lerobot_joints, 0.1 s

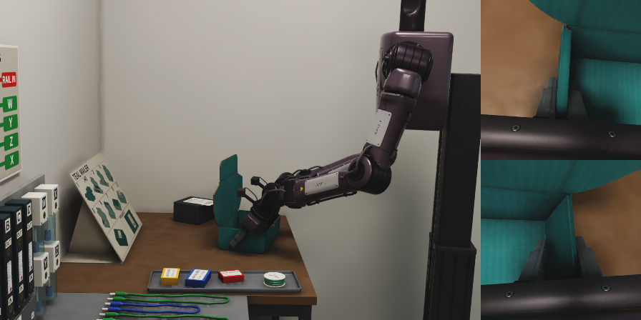R joints 3 4 -32 73 44 -43 -8, 531 -182 39, 59 -32 -75, -8 -94 34, 33. L joints 13 9 -48 70 13 -44 34, 547 42 29, 60 -5 -80, -8 -100 0, 9. Torso joints 939. Base. Camera 205 1823 589, 18 -97 -16, -98 -19 3
{"right_j1.pos": 3.4, "right_j2.pos": 3.9, "right_j3.pos": -32.2, "right_j4.pos": 73.4, "right_j5.pos": 43.9, "right_j6.pos": -42.5, "right_j7.pos": -8.4, "right_grip.pos": 30, "left_j1.pos": 13.4, "left_j2.pos": 9.1, "left_j3.pos": -47.7, "left_j4.pos": 69.9, "left_j5.pos": 13.4, "left_j6.pos": -44.3, "left_j7.pos": 33.7, "left_grip.pos": 8, "t1.pos": 938.6, "forward.pos": 0.0, "left.pos": 0.0, "turn_left.pos": 0.0}

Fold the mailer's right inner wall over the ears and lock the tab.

{"right_j1.pos": 3.8, "right_j2.pos": 3.7, "right_j3.pos": -31.8, "right_j4.pos": 71.9, "right_j5.pos": 43.5, "right_j6.pos": -42.2, "right_j7.pos": -7.9, "right_grip.pos": 27, "left_j1.pos": 13.6, "left_j2.pos": 8.7, "left_j3.pos": -48.2, "left_j4.pos": 67.6, "left_j5.pos": 13.2, "left_j6.pos": -41.8, "left_j7.pos": 33.9, "left_grip.pos": 6, "t1.pos": 937.5, "forward.pos": 0.0, "left.pos": 0.1, "turn_left.pos": 0.0}
